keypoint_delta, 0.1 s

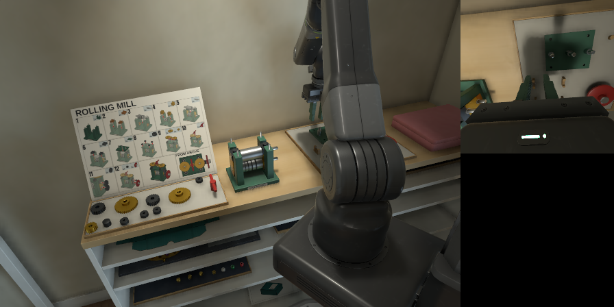R 264 505 957, -5 100 6, 97 3 26, 24. Camera 629, -5 55 83, 100 9 0

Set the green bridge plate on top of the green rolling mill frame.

R545514542508502492508500492
